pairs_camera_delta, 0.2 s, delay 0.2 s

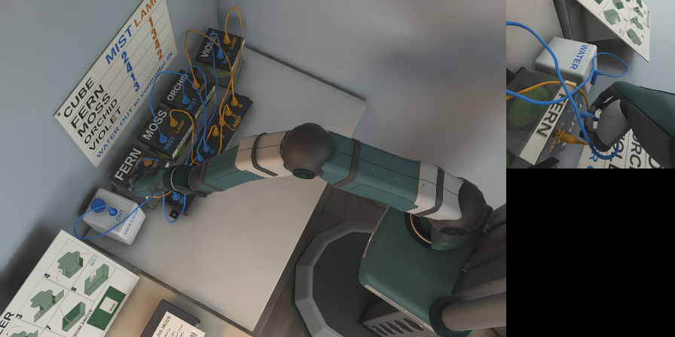R -310 10 1276, -50 -44 75, -81 54 -23, 1, tips 18 35 106, 19 56 109, 7 46 62. Base. Camera 1361, 2 -37 -93

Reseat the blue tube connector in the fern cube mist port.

position x=-14 y=+3 z=+0 rotation rx=+0.5 ry=-0.6 rz=-0.3 grip=-1 thumb thumb_x=+1 thumb_y=+9 thumb_z=-4 index index_x=+1 index_y=-10 index_z=-5 middle middle_x=+0 middle_y=+0 middle_z=+0 | base forward=+0 left=+0 turn_left=+0.0
